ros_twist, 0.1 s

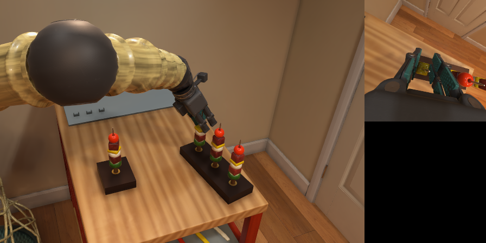R 787 -264 137, 51 8 -86, 15 -99 0, 29. Base. Camera 305 -1060 803, 37 72 -59, 91 -42 5

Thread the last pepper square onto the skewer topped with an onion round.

twist: {linear: {x: 0.000, y: 0.000, z: 0.000}, angular: {x: 0.00, y: 0.00, z: 0.00}}
gripper: {position: 0.052}
cmd_vel: {linear: {x: 0.000, y: 0.000}, angular: {z: 0.00}}
